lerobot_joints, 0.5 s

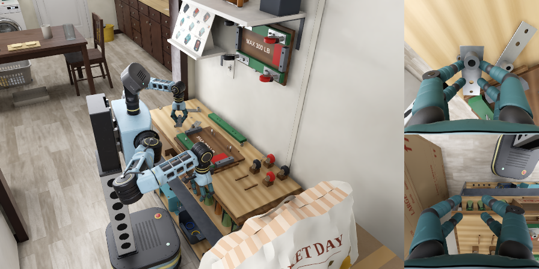R joints 82 126 -63 133 -73 100 91, 232 -450 162, 1 0 -100, -16 99 0, 33, tips 19 -25 131, 19 25 131, -19 25 131, -19 -25 131. L joints 78 79 -74 129 -90 95 27, 368 288 79, 0 1 -100, 92 -39 0, 21, tips 19 19 130, 19 -19 131, -19 -19 131, -19 19 131. Torso joints 595. Base. Camera -127 -1345 1129, 31 77 -57, 93 -37 1
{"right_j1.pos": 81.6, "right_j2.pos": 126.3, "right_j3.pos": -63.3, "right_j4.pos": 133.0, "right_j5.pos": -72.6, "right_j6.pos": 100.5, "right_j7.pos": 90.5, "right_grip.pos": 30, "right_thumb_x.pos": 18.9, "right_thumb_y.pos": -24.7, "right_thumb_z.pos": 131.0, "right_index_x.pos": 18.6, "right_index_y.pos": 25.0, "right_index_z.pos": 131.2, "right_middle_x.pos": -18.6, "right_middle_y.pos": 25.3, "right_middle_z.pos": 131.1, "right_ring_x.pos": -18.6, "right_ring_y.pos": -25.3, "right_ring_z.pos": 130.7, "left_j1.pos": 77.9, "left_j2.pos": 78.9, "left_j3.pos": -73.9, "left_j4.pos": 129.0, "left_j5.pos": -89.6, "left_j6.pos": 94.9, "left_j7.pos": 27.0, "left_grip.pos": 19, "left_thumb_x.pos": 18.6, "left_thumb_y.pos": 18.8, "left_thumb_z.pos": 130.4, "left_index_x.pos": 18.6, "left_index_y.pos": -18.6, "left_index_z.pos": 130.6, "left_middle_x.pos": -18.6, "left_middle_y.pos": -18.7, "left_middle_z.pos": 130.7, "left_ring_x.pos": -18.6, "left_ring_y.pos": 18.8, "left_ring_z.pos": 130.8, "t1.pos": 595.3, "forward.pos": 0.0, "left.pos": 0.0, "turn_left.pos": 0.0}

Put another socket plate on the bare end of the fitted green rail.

{"right_j1.pos": 81.6, "right_j2.pos": 126.4, "right_j3.pos": -63.3, "right_j4.pos": 133.0, "right_j5.pos": -72.6, "right_j6.pos": 100.5, "right_j7.pos": 90.4, "right_grip.pos": 30, "right_thumb_x.pos": 18.9, "right_thumb_y.pos": -25.2, "right_thumb_z.pos": 130.9, "right_index_x.pos": 18.6, "right_index_y.pos": 25.5, "right_index_z.pos": 131.1, "right_middle_x.pos": -18.6, "right_middle_y.pos": 25.4, "right_middle_z.pos": 131.0, "right_ring_x.pos": -18.6, "right_ring_y.pos": -25.4, "right_ring_z.pos": 130.7, "left_j1.pos": 82.3, "left_j2.pos": 49.9, "left_j3.pos": -76.1, "left_j4.pos": 130.8, "left_j5.pos": -88.4, "left_j6.pos": 99.2, "left_j7.pos": 86.0, "left_grip.pos": 6, "left_thumb_x.pos": 18.6, "left_thumb_y.pos": 4.8, "left_thumb_z.pos": 124.4, "left_index_x.pos": 18.6, "left_index_y.pos": 4.3, "left_index_z.pos": 120.6, "left_middle_x.pos": -18.6, "left_middle_y.pos": 4.3, "left_middle_z.pos": 120.7, "left_ring_x.pos": -18.6, "left_ring_y.pos": -4.3, "left_ring_z.pos": 120.7, "t1.pos": 595.2, "forward.pos": -0.1, "left.pos": 0.0, "turn_left.pos": 0.0}
